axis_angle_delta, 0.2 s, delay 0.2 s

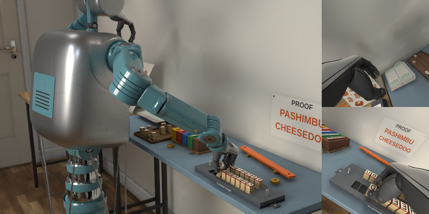R 243 -527 47, 8 33 -94, 98 -18 2, 5, tips 16 32 124, 16 59 125, 7 45 63. L 412 250 429, 0 0 -100, -100 0 0, 39, tips 15 -19 124, 24 -74 125, 6 -74 125. Base. Camera -729 -1403 589, 61 75 -24, 77 -64 -3

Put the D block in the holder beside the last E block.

right position: -0.1 0.1 -0.5; rotation: -0.18 -0.98 0.06 1.1; gripper: 0.2; thumb: 0.0 -0.1 0.0; index: 0.0 0.1 0.0; middle: 0.0 0.0 0.0
left position: 0.0 0.0 0.0; gripper: 3.9; thumb: 0.0 0.0 0.0; index: 0.0 0.1 0.0; middle: 0.0 0.0 0.0
base: 0.0 0.0 0.0
